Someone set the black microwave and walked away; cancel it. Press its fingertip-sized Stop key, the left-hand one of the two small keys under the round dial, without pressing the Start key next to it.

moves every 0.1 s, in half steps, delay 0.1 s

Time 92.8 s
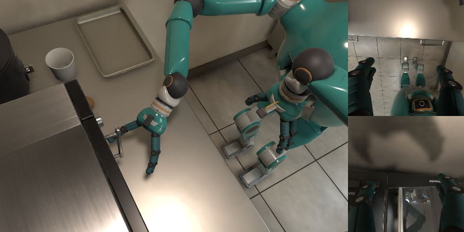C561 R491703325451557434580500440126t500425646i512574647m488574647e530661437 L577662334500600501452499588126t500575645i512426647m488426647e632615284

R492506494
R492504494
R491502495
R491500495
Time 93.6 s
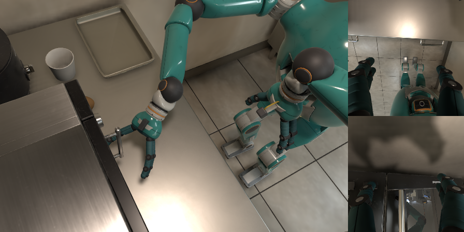C561 R487704323451557434580500440126t500425646i512574647m488574647e530660434 L577661334500600501452499588126t500575645i512426647m488426647e632615284

R500500500
hold
hold
hold
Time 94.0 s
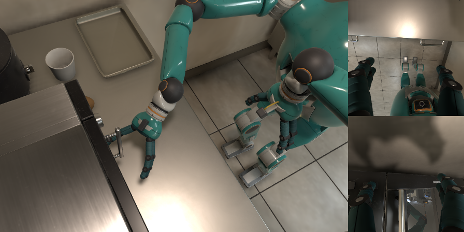C561 R487704323450557435580500439126t500425646i512574647m488574647e530661434 L577662334500600501452499588126t500575645i512426647m488426647e632615284

hold
hold
R512498510
R528494523
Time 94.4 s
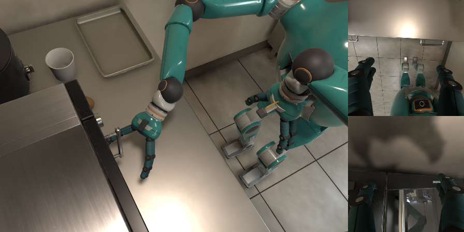C561 R488704324450557435580500440126t500425646i512574647m488574647e530660435 L577662334500600501452499588126t500575645i512426647m488426647e632615284

R541488538
R550482556e494484562
R551474574e497474577
R543466586e501470591
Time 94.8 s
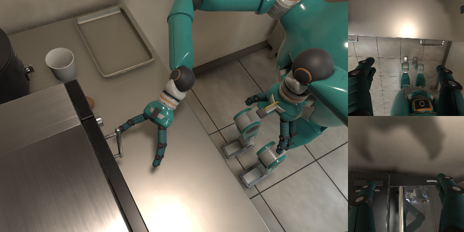C561 R498700336450557434580500440126t500425646i512574647m488574647e529658448 L577662334500600501452499588126t500575645i512426647m488426647e632615284

R532464588e507468590
R524468579 L500500500
R515470561
R510482542
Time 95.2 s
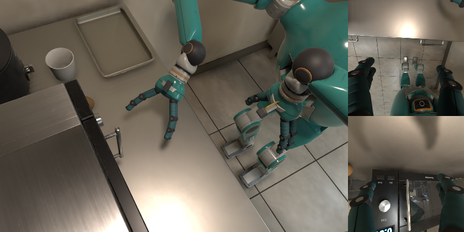C561 R504693352450557434580500440126t500425646i512574647m488574647e531652465 L577661334500600501452499588126t500575645i512426647m488426647e632615284

R504492521
hold
hold
hold
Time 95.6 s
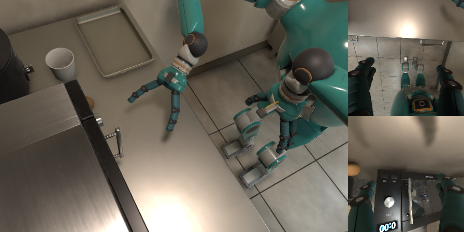C561 R504692355451557434580500440126t500425646i512574647m488574647e532651468 L577661334500600501452499588126t500575645i512426647m488426647e632615284

hold
hold
hold
hold
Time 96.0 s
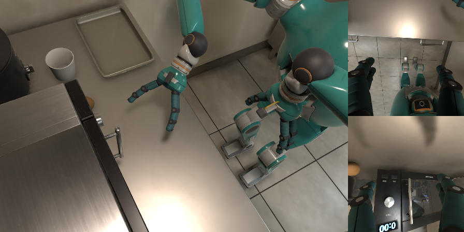C561 R504692355451557434580500440126t500425646i512574647m488574647e532651468 L577661334500600501452499588126t500575645i512426647m488426647e632615284

hold
hold
hold
hold
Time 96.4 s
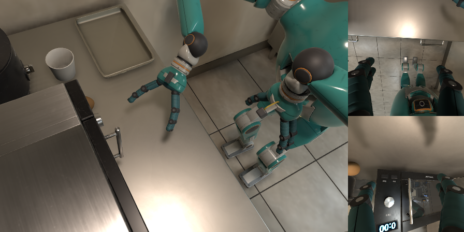C561 R504692355451557434580500440126t500425646i512574647m488574647e532651468 L577661334500600501452499588126t500575645i512426647m488426647e632615284

done
